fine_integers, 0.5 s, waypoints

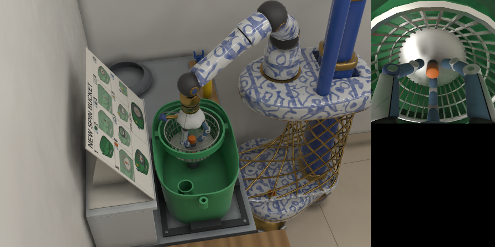R 462 317 138, 0 -1 -100, -57 -82 1, 39, tips 0 -28 146, 24 13 146, -23 14 146. Base. Camera 592 1433 1386, -7 -69 -72, -99 14 -4
46174,31657,13805,29899,-9344,72,3881,0,-2827,14593,2363,1315,14582,-2306,1386,14564,0,0,0

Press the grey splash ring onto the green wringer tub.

46731,30020,20158,30581,-6921,121,4058,0,-2884,14608,2437,1384,14583,-2358,1434,14553,3,5,2
